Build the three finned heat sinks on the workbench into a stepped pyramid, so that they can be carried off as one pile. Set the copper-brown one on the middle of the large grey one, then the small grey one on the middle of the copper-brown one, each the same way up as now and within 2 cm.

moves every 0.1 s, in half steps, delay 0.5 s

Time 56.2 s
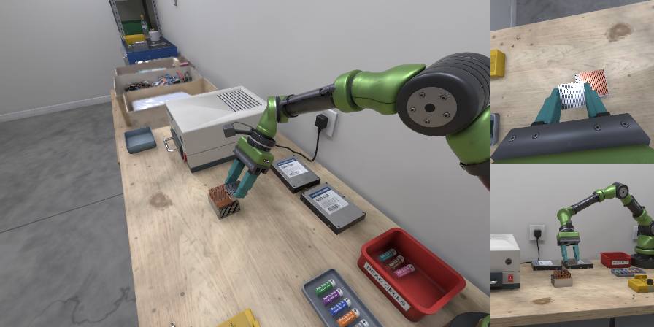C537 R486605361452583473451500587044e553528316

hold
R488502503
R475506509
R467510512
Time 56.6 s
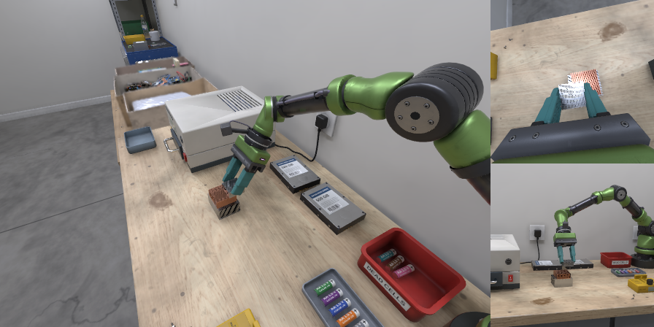C537 R485606363452583474452500588044e552530318

R470512512
R476516511
R484518508
R491516504
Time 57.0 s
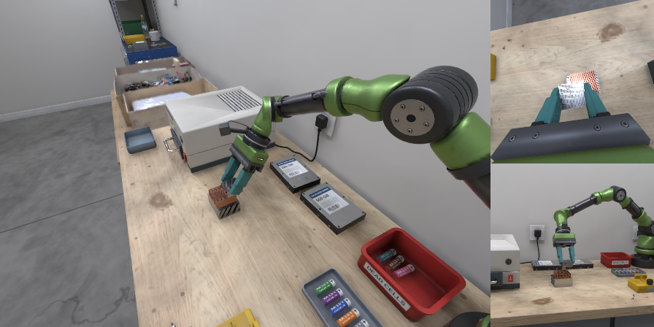C537 R482607364452583473452500588044e551532319

R495512503
R498508501
hold
hold
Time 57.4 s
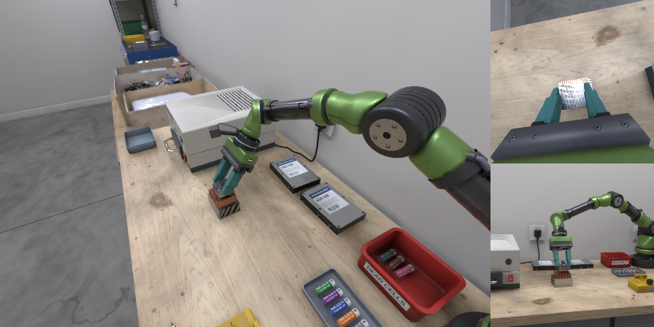C537 R477610366452583473452500588044e548539321

R500502500500500500511
hold
hold
hold
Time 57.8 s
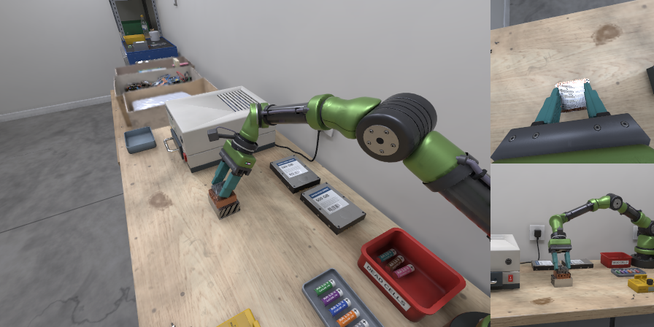C537 R477612367451583473452500588044e548540321

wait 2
R500498500500500500539
R500486500
R503472501
R510450505
R519432511
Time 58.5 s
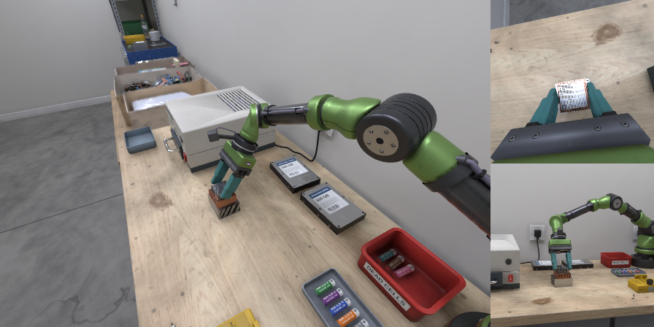C537 R477612367452583473452500588055e548540322

R527424516
R531424518
R531436518
R529450515
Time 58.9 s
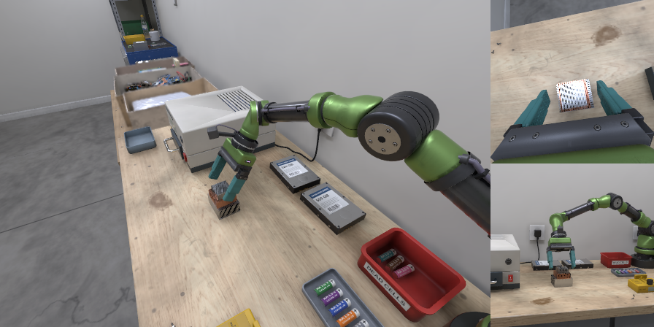C537 R477608366452583473452500588094e549538321

R521466510
R513478508
R505490504
hold
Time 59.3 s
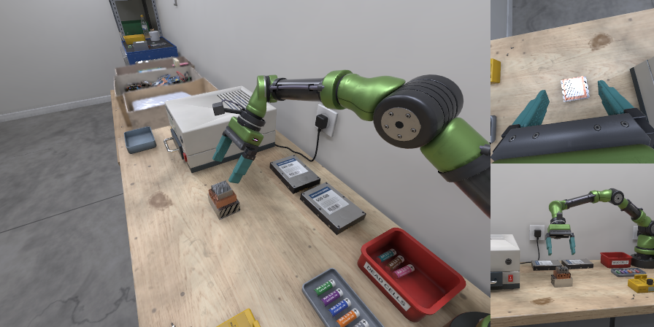C537 R483592370451583474452500588094e553532321

hold
hold
hold
hold
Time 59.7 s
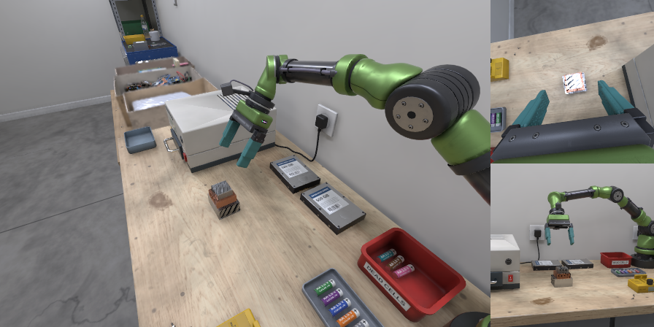C537 R487585372451583474452500588094e555531321

hold
hold
hold
hold
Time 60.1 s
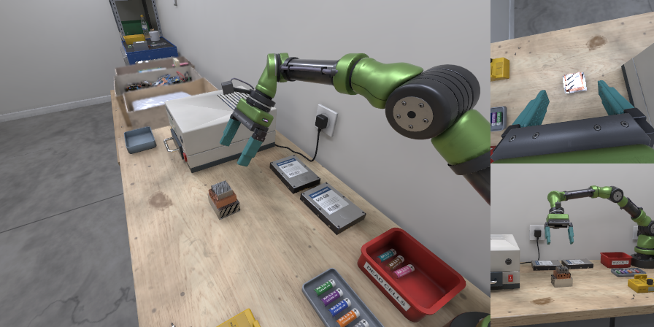C537 R487585372452583474452500588094e555531321

hold
hold
hold
hold
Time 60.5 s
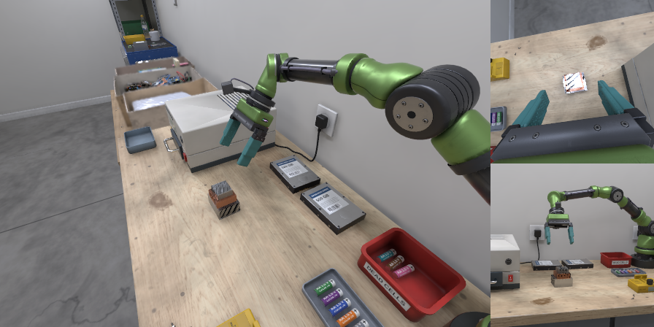C537 R487585372452583473452500588094e555531321

done
